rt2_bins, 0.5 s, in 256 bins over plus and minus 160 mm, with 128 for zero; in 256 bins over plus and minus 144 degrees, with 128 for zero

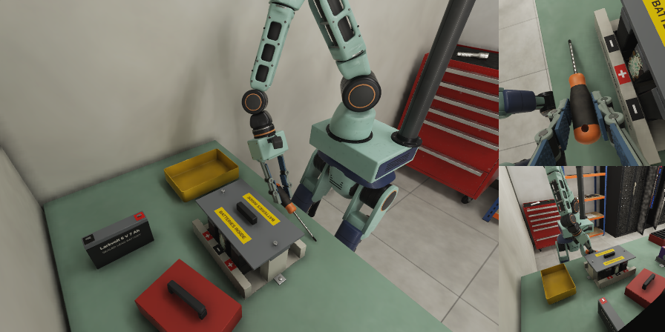R 333 33 71, -3 48 -88, 100 5 -1, 31. Base. Camera 747 485 636, -44 -66 -61, -83 55 0

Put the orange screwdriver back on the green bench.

0 128 120 98 127 128 128 254 128 128 128
